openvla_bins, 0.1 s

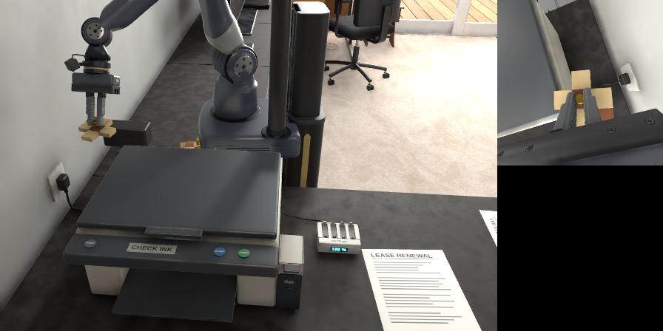R -399 -116 1190, -6 99 13, -99 -8 11, 13. Base. Camera 855, 0 -84 -54

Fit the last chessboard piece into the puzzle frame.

129 127 129 129 129 127 1 128 128 128
